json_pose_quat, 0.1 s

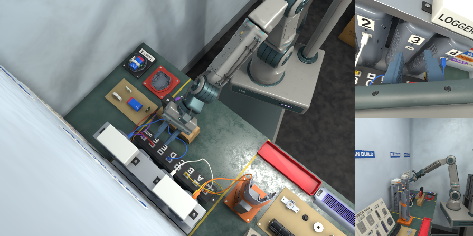R 568 -258 343, 71 -40 -58, -14 -89 43, 32. Camera 804 -52 1351, -30 -17 -94, -37 93 -5
{"arm": {"position": [0.568, -0.258, 0.343], "rotation": [0.233, 0.889, 0.024, 0.393], "gripper": 0.032}}

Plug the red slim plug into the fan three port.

{"arm": {"position": [0.557, -0.282, 0.336], "rotation": [0.242, 0.887, 0.054, 0.390]}}
